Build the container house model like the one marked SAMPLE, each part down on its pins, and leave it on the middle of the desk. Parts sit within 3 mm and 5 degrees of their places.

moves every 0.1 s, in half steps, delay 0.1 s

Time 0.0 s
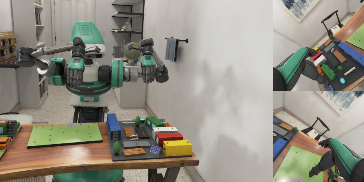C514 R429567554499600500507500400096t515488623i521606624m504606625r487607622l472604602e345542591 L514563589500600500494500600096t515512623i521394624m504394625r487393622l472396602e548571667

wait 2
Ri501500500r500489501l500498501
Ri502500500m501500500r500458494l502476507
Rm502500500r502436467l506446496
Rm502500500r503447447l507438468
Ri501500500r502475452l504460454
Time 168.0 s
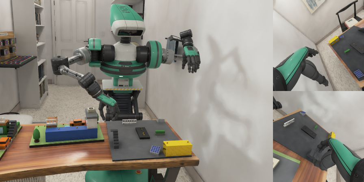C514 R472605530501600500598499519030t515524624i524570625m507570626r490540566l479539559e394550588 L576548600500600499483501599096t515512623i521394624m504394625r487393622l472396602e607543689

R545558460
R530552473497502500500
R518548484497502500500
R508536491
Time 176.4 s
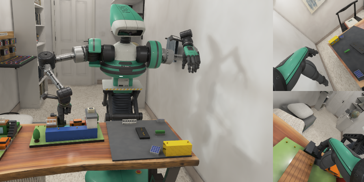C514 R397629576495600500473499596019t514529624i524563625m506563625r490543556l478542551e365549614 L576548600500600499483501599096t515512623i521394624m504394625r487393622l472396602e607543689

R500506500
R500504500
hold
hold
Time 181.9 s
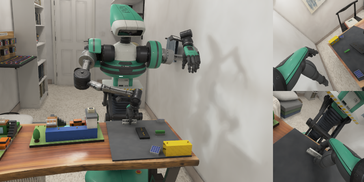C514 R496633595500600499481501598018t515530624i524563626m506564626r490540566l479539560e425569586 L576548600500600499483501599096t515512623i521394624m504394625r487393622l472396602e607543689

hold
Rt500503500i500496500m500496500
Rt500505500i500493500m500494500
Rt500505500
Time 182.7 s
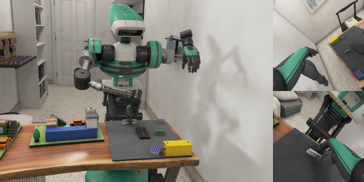C514 R496634595500600499481501598009t515532625i524556626m506557626r490540566l479539560e425569586 L576548600500600499483501599096t515512623i521394624m504394625r487393622l472396602e607543689

Rt502515495i499495498m500497498l500500497
R499498501m500496498r500500497
R499486501500502500500t501513496i499493498m500494498r500500497l501501497
R494470497r500500497
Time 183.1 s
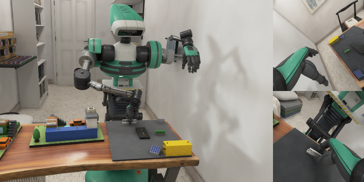C514 R496634595500600499481501598007t515535624i524557626m506558626r490540563l479539557e425569586 L576548600500600499483501599096t515512623i521394624m504394625r487393622l472396602e607543689

R481452491499508501500t501511497m499493497r500500497l501501498
R464442486499516501500r500500497l500500498
R440440477500526500500
R420440469501534499500m500494497r500501497l500500498
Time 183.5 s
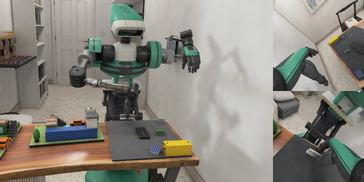C514 R491623593500600499489501599007t515534624i524556626m506557625r491540560l479540554e419566585 L576548600500600499483501599096t515512623i521394624m504394625r487393622l472396602e607543689

R411440463500538500500e393464518
R411438463501538501500e399460523
R411438463501538501500t502513496m499495498r499501499l500501499e405460532
R410440465501538501500e408464540
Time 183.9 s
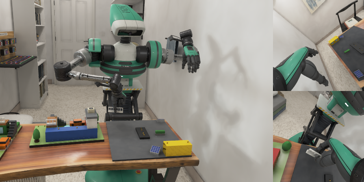C514 R472611586500600499516501599007t515534624i524556626m507557625r491541557l479540552e397559588 L576548600500600499483500599096t515512623i521394624m504394625r487393622l472396602e607543689

R410440465501538501500e417462545
R410442465501538501500r500501499l500501499
R410454462501538501500
R407470462501538501500
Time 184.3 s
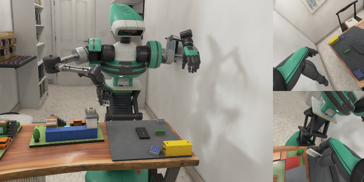C514 R453598578500600500543500590007t515534624i525556626m506557626r490542556l478542551e379551598 L576548600500600499483501599096t515512623i521394624m504394625r487393622l472396602e607543689

R407484462500538503500
R407494462499540501500
R408502464500540500500
R407508462500540500500
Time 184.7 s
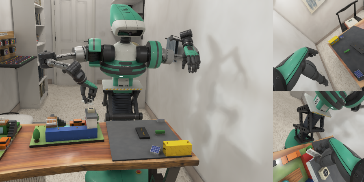C514 R434596570499600500566500575007t515534624i525556626m506557625r490542556l478542551e367546610 L576548600500600499483500599096t515512623i521394624m504394625r487393622l472396602e607543689

R407518462501538501500
R407526462500538503500
R410530465499538501500
R414528466499536501500
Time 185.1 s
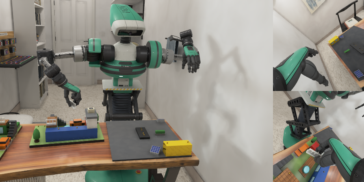C514 R414600562499600501585500553007t515534624i525556626m506557626r490542556l478542551e362544619 L576548600500600499483501599096t515512623i521394624m504394625r487393622l472396602e607543689

R422528469499532501500
R434528474499528501500
R453532480499520501500
R470536488500512500500
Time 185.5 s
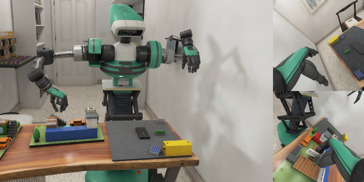C514 R399606556499600501594500533007t515534624i525556626m506557625r490542556l478542551e359543624 L576548600500600499483501599096t515512623i521394624m504394625r487393622l472396602e607543689

R486532495500506500500
R494522497
R500510500
hold
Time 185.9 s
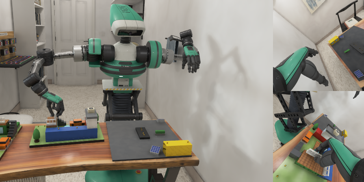C514 R396612555499600501596500529007t515534624i525556626m506557626r490542556l478542551e360545623 L576548600500600499483501599096t515512623i521394624m504394625r487393622l472396602e607543689

hold
R500500500
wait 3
R500502500501504499500
R500506500501508496500
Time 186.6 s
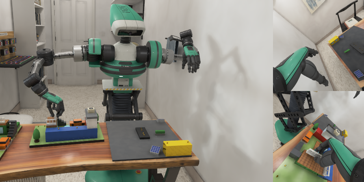C514 R396612555499600501596501529007t515534624i525556626m506557626r490542556l478542551e360545623 L576548600500600499483501599096t515512623i521394624m504394625r487393622l472396602e607543689

R500510500501508496500
R500508500501506496500
R500506500
R500504500t503513496m500495498r500501500
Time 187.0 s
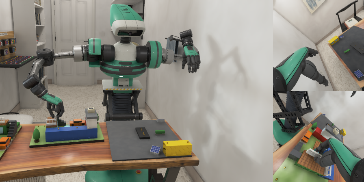C514 R396614555502600502597498524007t515534624i525556626m506557626r490542556l478542551e360545623 L576548600500600499483501599096t515512623i521394624m504394625r487393622l472396602e607543689

R500506500
R500508500
R500508500
R500508500
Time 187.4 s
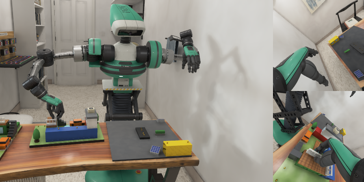C514 R396615555503600502597497524007t516534624i525556626m506557626r490543556l478542551e360545623 L576548600500600499483501599096t515512623i521394624m504394625r487393622l472396602e607543689

R500506500
hold
Ri498492497
hold
hold
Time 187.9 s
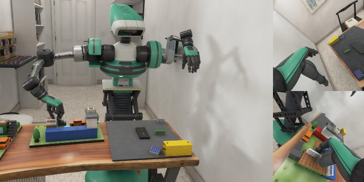C514 R396616555502600502597497524007t516534624i524556626m506557626r490543556l478542551e360546623 L576548600500600499483501599096t515512623i521394624m504394625r487393622l472396602e607543689

hold
Rt501507498i499496499m500497499
Rt500501500i500499500m500499500
Rt500499500i500501500m500501500
R500500500t500498500i500501500m500502500
Rt500498500i500502500m500502500
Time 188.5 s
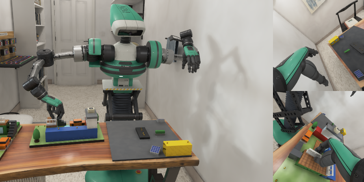C514 R396616555502600502597497524009t516534625i525557626m506558626r490543556l478542551e360546623 L576548600500600499483501599096t515512623i521394624m504394625r487393622l472396602e607543689

R500496500t500497500i500503500m500503500
R500484500t500495500i499506499m500504499r500499502l500499501
R500468500t500497500i499503499m500502499r500500504l501498505
R503450497500502500500t500494500i499507500m500506500r500499504l500499503
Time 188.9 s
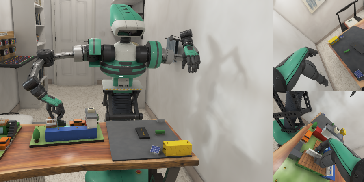C514 R396615555502600502597497524015t515531624i524560626m506561626r490543556l478542551e360545623 L576548600500600499483500599096t515512623i521394624m504394625r487393622l472396602e607543689

R505440494500506500500t500490500i500511500m500510500r500497504l501499506
R515448484500516500500t500485500i500515500m500515500r500497504l500499504
R524466471500524500500t500484500i500517500m500517500r500498504
R534484461500532500500t500490500r500500502l500500502
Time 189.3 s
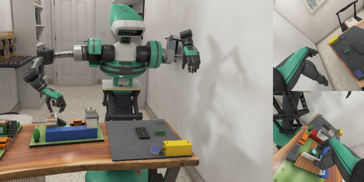C514 R398604553502600502598497519036t515521625i524572626m506571625r490540562l479540557e359543625 L576548600500600499483501599096t515512623i521394624m504394625r487393622l472396602e607543689

R538492456500538500500i500506500r500500502l500500501e504496490
R538496453499540501500
R538498453499540501500t500499500r500500502
R539502455499540501500r500501501
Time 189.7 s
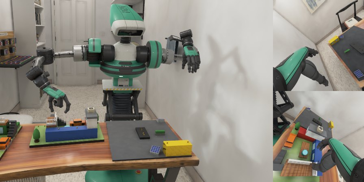C514 R405602544502600501600498493057t515511625i524583626m506583625r490539565l478539559e360543622 L576548600500600499483501599096t515512623i521394624m504394625r487393622l472396602e607543689

R541502453497540500500
R539504452497540500500
R538508453500540500500
R539510455500540500500
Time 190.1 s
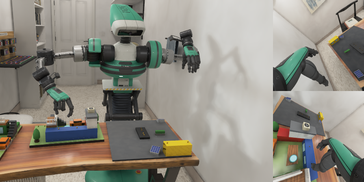C514 R413602535502600500594498465058t515510625i524583626m506583625r490540566l478539559e362544619 L576548600500600499483501599096t515512623i521394624m504394625r487393622l472396602e607543689

R541510453499540501500
R541508453499538501500
R538506453499540501500
R538506453499540501500
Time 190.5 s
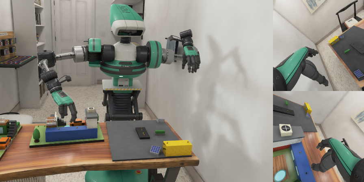C514 R422604525502600500580498440058t515510625i524583626m506583625r490540566l478539559e365546613 L576548600500600499483501599096t515512623i521394624m504394625r487393622l472396602e607543689

R539508455500540500500e524500468
R539508455500540500500
R539506452499540501500
R539508452499540501500
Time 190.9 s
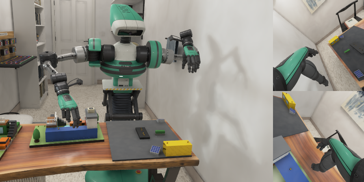C514 R430605515502600500560498420058t515510625i524583626m506583625r490540566l478539559e371547606 L576548600500600499483501599096t515512623i521394624m504394625r487393622l472396602e607543689

R538510453500540500500
R538510453500542500500
R539510455501542501500
R539512455500540503500
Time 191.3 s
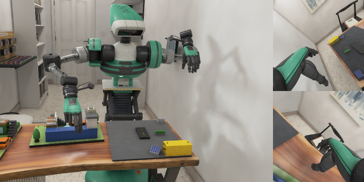C514 R438607505502600499535499406058t515510625i524583626m506583625r490540566l478539559e380549597 L576548600500600499483501599096t515512623i521394624m504394625r487393622l472396602e607543689

R538512453499540501500
R538512453500540500500
R535512456500538500500e574502462
R533512462501534501500
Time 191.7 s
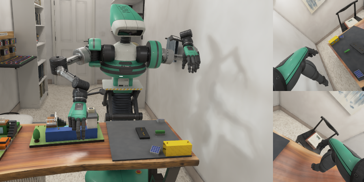C514 R446610495502600500506499400058t515510625i524583626m506583625r490540566l478539559e393551589 L576548600500600499483501599096t515512623i521394624m504394625r487393622l472396602e607543689

R529510466500530503500
R525508474500524500500
R518506478500520500500
R512504484500514500500
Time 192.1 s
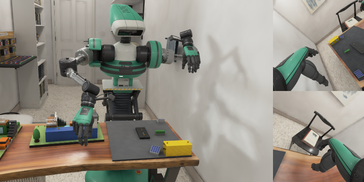C514 R453612488502600500485500401058t515510625i524583626m506583625r490540566l478539559e407552583 L576548600500600499483501599096t515512623i521394624m504394625r487393622l472396602e607543689

R510502490499508501500
hold
hold
hold
